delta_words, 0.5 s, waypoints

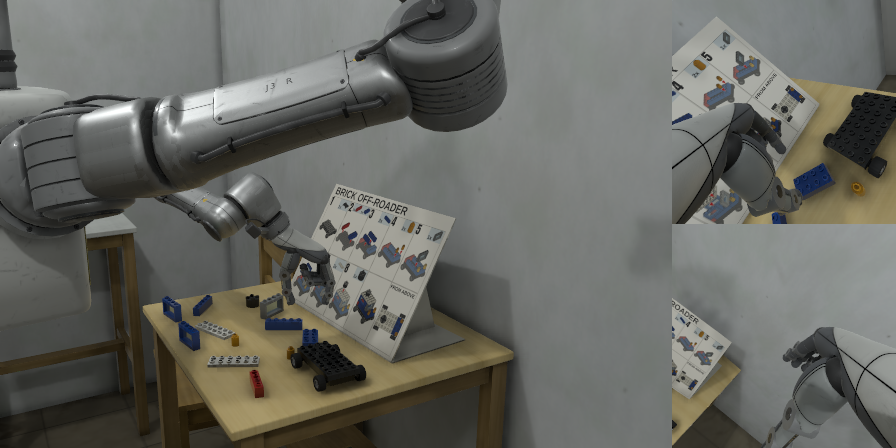R 132 29 969, 0 100 0, 81 0 59, 104, tips 9 -10 133, 25 112 135, 7 113 135, -11 113 131. L -56 466 1213, -1 100 0, -100 -1 -9, 33, tips 13 -17 134, 16 -85 135, 7 -47 81, -11 -43 71. Base. Camera 566, 0 25 97, 100 0 0

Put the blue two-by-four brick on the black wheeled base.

R right 0 L right 1 down 50 cw 3 tipright 1 open 1t500500501i500500500m501500500r500500500 B500500500
